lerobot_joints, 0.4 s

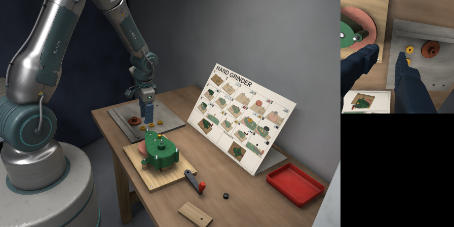R joints -1 30 120 9 28 21, 505 23 120, 5 7 -100, 48 87 9, 35. Torso joints 257. Base. Camera -213 -674 759, 66 52 -54, 62 -78 1
{"j1.pos": -0.6, "j2.pos": 30.3, "j3.pos": 119.7, "j4.pos": 9.1, "j5.pos": 27.5, "j6.pos": 21.4, "grip.pos": 39, "t1.pos": 257.0, "forward.pos": 0.0, "left.pos": 0.0, "turn_left.pos": 0.0}

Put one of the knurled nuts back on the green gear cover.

{"j1.pos": -5.6, "j2.pos": 38.1, "j3.pos": 114.5, "j4.pos": 17.8, "j5.pos": 24.2, "j6.pos": 11.1, "grip.pos": 36, "t1.pos": 257.0, "forward.pos": 0.1, "left.pos": -0.2, "turn_left.pos": 0.0}
